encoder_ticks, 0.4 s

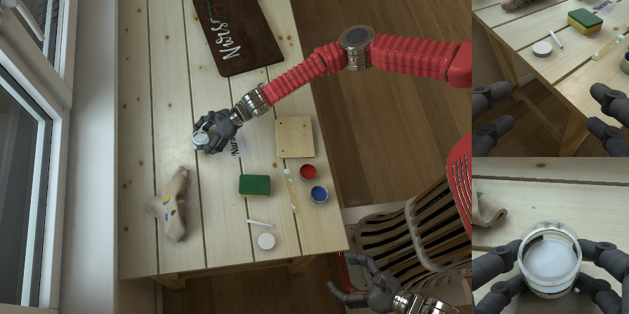R joints 66 43 -73 66 -130 30 -61, 776 -350 28, 76 10 -64, 12 -99 0, 41, tips 19 -29 146, 18 29 146, -18 29 146, -18 -29 146. L joints 2 30 -11 140 -140 67 -95, 444 126 110, 63 -56 -54, -67 -74 -1, 72, tips 19 44 147, 18 -43 146, -18 -44 147, -18 44 147. Torso joints 381. Camera 699 234 1167, -2 -41 -91, -99 12 -3
2797,2538,1213,2798,570,2395,1352,41,19,-29,146,18,29,146,-18,29,146,-18,-29,146,2071,2388,1918,3638,456,2813,964,72,19,44,147,18,-43,146,-18,-44,147,-18,44,147,381

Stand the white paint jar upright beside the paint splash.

2797,2538,1214,2799,569,2396,1353,31,18,-30,146,18,27,145,-18,26,145,-18,-26,145,2071,2388,1918,3638,456,2813,965,71,19,45,147,18,-43,147,-18,-44,147,-18,45,147,381
